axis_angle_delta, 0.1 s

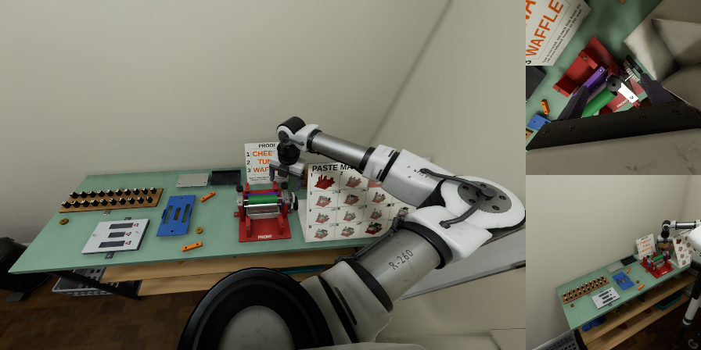R 667 -122 161, 2 -2 -100, -52 -85 0, 92. Base. Camera 249 -6 657, 68 -5 -73, -8 -100 0

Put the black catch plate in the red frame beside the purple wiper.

position: 1.6 2.3 1.3; rotation: 0.00 -0.01 1.00 5.7
